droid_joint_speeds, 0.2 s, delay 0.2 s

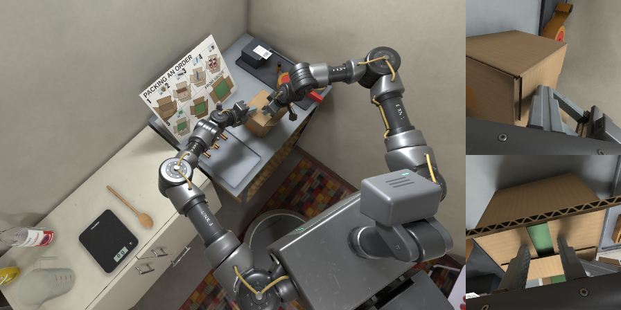R joints 98 27 -99 100 -70 -12 143, 605 -154 136, 35 12 -93, -33 95 0, 38. L joints 87 13 -114 73 -1 21 -6, 639 -98 138, 11 -90 -42, 4 -42 91, 0. Torso joints 781. Base. Camera 186 244 1036, 32 -16 -93, -50 -87 -2

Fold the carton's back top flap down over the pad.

[0.47, 0.37, -0.23, 0.67, 0.05, 0.22, 0.32, 0.65, -0.01, 0.00, 0.00, -0.02, 0.00, 0.01, 0.00, 1.00, 0.002, 0.000, 0.000, 0.00]
